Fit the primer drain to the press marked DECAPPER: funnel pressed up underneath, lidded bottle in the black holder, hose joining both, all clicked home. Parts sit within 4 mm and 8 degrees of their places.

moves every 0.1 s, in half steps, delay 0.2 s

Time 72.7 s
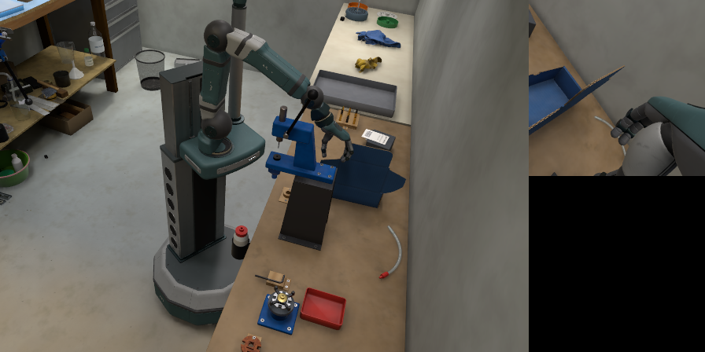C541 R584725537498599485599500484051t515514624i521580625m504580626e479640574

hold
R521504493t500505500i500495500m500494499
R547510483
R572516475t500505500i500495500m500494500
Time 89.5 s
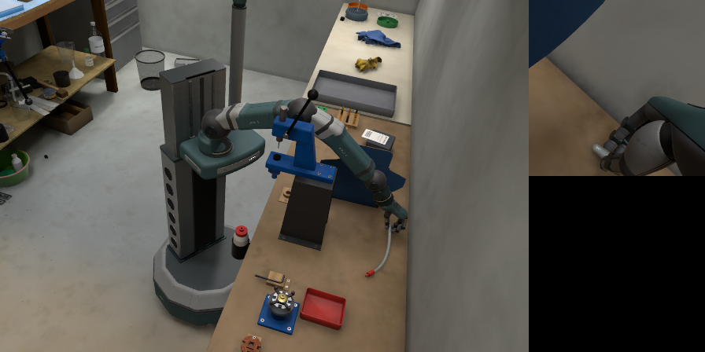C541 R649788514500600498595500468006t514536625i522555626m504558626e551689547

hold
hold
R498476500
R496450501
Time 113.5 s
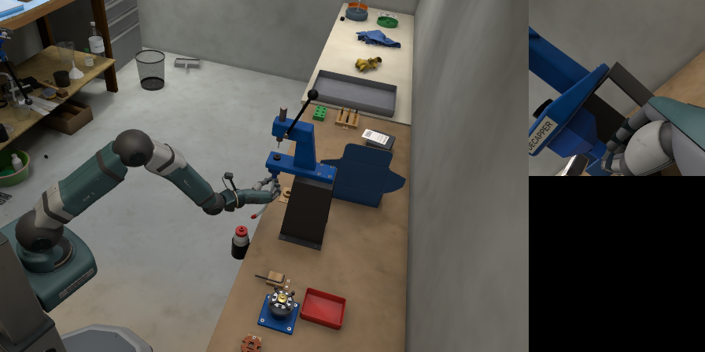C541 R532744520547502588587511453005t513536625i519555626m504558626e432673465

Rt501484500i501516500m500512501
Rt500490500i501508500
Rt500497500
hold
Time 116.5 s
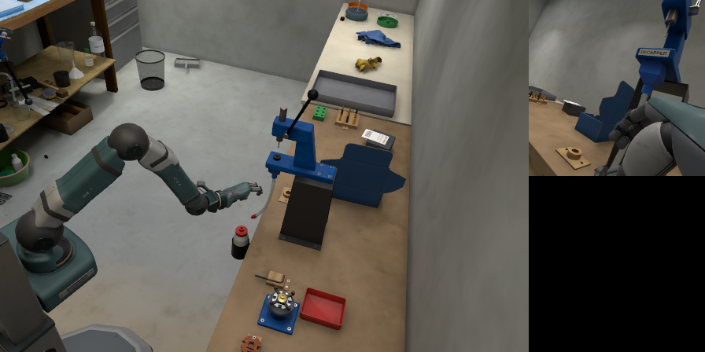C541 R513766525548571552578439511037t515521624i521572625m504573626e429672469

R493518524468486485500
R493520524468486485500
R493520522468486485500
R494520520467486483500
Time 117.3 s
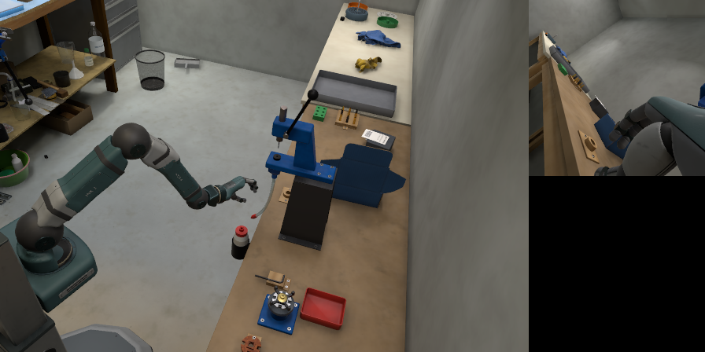C541 R511775533558577526557439555037t515521624i521572625m504573626e428676475

R495528505467488483500
R494530501467488483500
R495532497469488480500
R497534495469488480500
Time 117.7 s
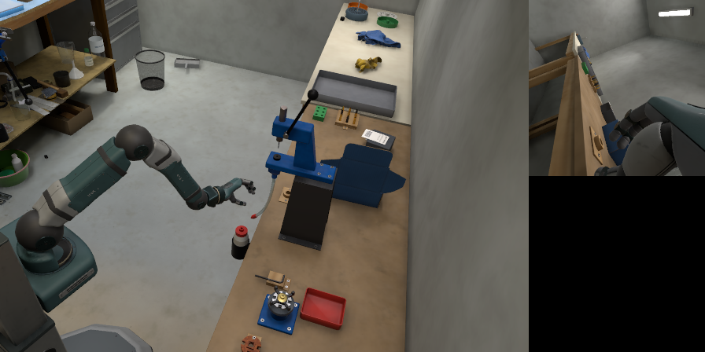C541 R511780534566574514543447573037t515521624i521572625m504573626e429679477

R496536493469488480500
R496536491469488482500
R497536488469488482500
R497534488471490482500
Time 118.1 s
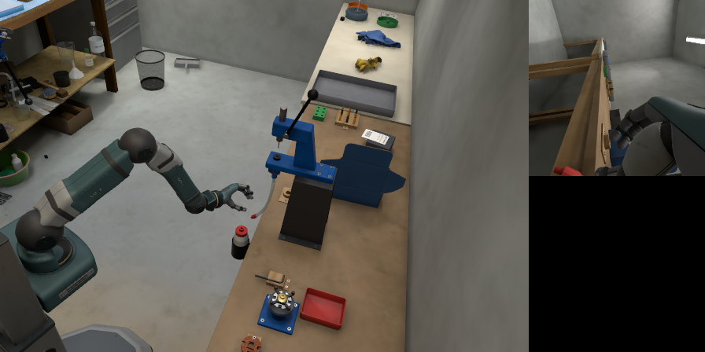C541 R510787533575566504529461587037t515521624i521572625m504573626e431683480

R498528490476492485500
R499520494484494491500
R500510498491496496500
hold
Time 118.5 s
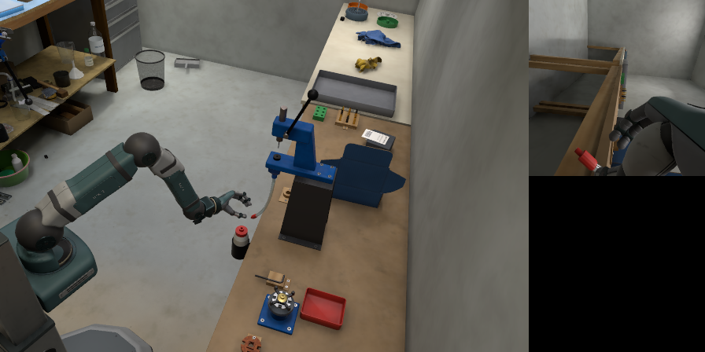C541 R510794531583556498518476595037t515521624i521572625m504573626e433688481

hold
hold
R509510504508502498500
R520522508514504497500
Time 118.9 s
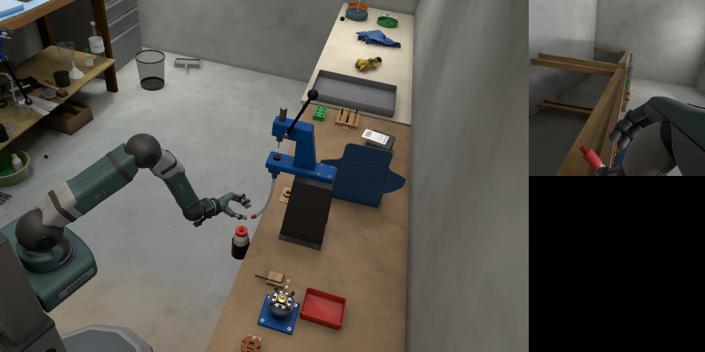C541 R510795530584554497517480597037t515521624i521572625m504573626e433689481

R530530507514506497500
R534530506510504498500
R531524503506504499500
R523516503
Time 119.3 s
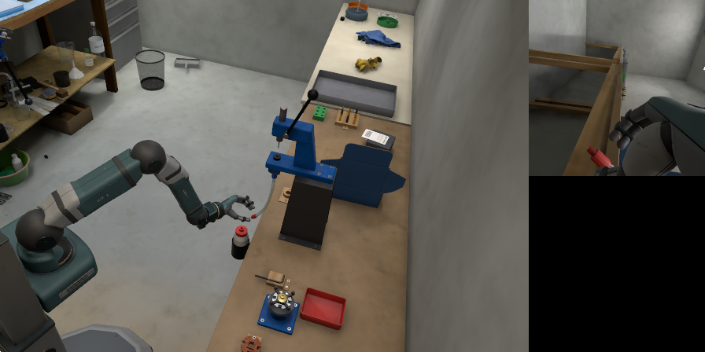C541 R515799532585553499519472594037t515521624i521572625m504573626e436695482

R513508501
hold
hold
hold
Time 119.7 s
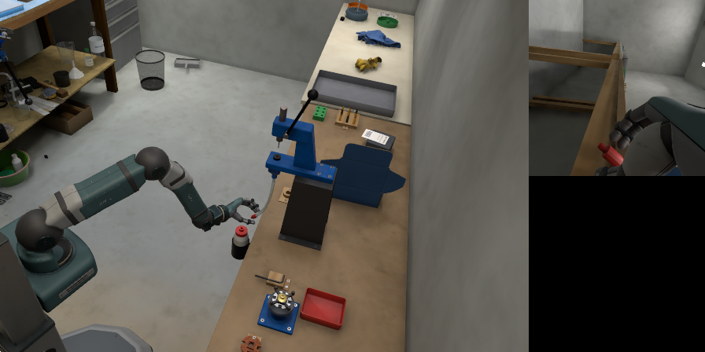C541 R519803532585553498520471593037t515521624i521572625m504573626e438701482

Rt500506500i500497501m500494500
hold
R500498500i500496500m500494500
Rt500504500i500494500m500494500
Rt500504500i500494500m500494500
Rt500504500i500495500m500494500
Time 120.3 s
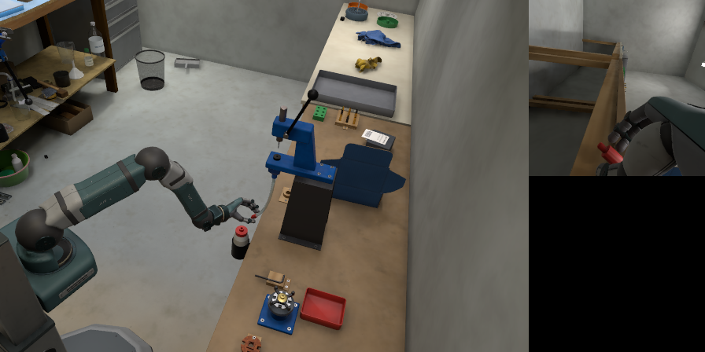C541 R519802532585553498520471593027t515526624i521570626m504567626e438701482

Rt500504500i500494500m500494500
Rt500504500i500494500m500494500
Rt500504500i500494500m500494500
Rt500499500i500493500m500499499
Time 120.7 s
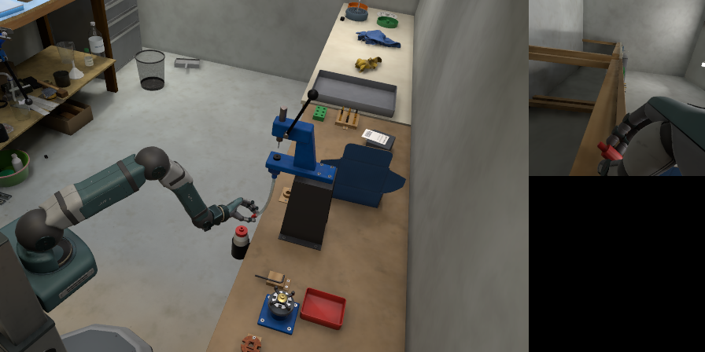C541 R519802532585553498520471593016t515530624i521563626m504560626e438701482

Rt500506498i499496498m500497498
Rt501516495i499492496m500495497
Rt502525491i499489494m500492496
Rt503525491i499487495
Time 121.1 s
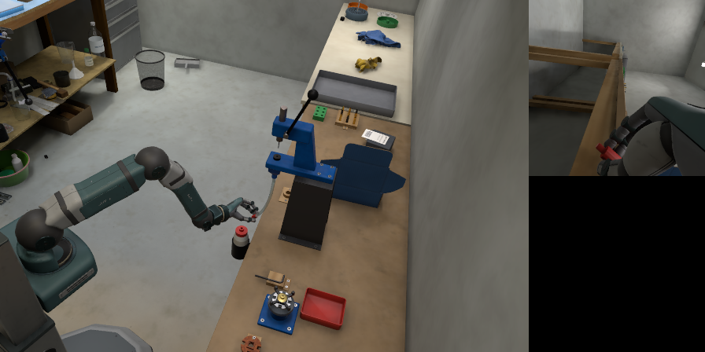C541 R519802532585553498520471593013t515530625i521557626m504557626e438701482

Rm501491496
hold
Ri500486494
Rt502523491
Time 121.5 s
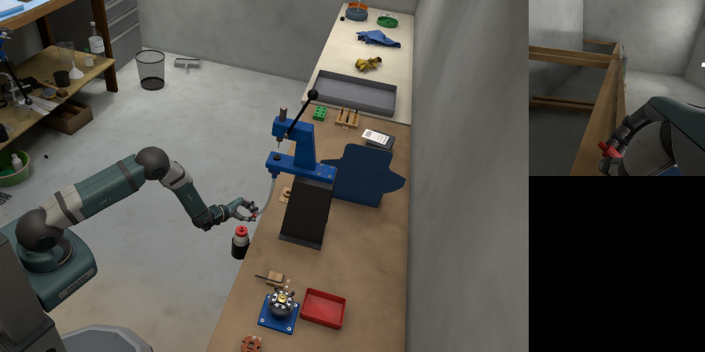C541 R519802532585553498520471593009t516533624i521558625m504557625e438701482

hold
hold
R489476498
R479452497498498500500
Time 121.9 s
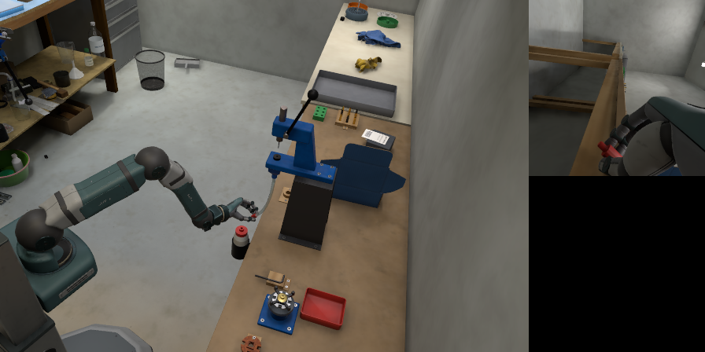C541 R519802532585553498520471593009t516533624i522557625m504557625e438701482

R471436488492496492500
R468436477486494483500
R474452469482494475500
R481468463479494470500
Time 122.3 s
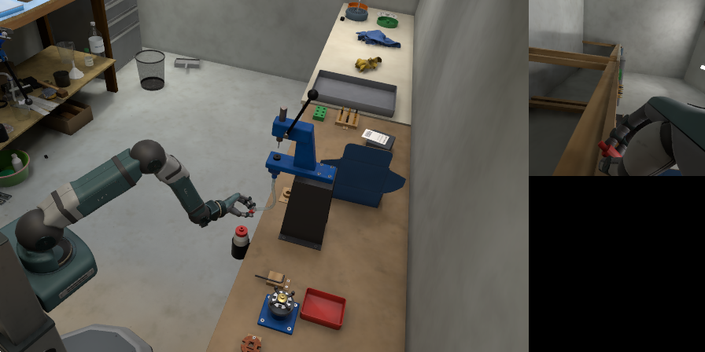C541 R515794531586551498518472594009t516533624i522557625m504557626e435692481

R487482462476496468500
R489488461474498469500
R491492461475498471500
R491492459475500471500
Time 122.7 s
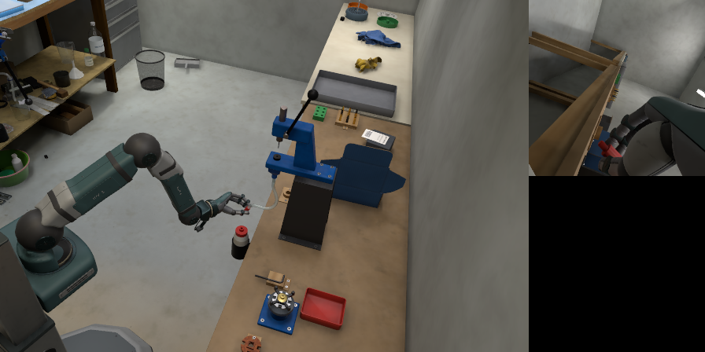C541 R511786524594533496510484598009t516533624i522557625m504557626e434687479

R490494457475500471500
R490498455477502472500
R490508457485504481500
R491514459491504490500
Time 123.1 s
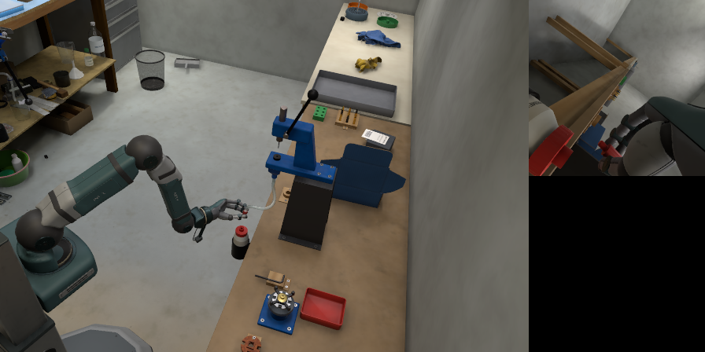C541 R508783516599511493507500600009t516533624i522557625m504557625e435688478

R494512475
R498504490
hold
hold
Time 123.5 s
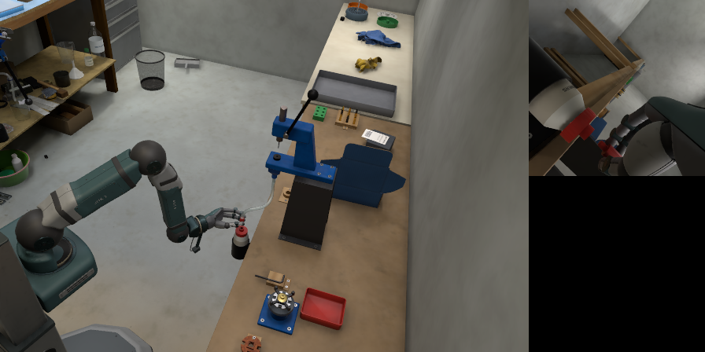C541 R506785508599501490510507599009t516533624i522557625m504557625e438691477

R504510499503500497500
R504522499505500495500
R502528500
R500522500500500498500
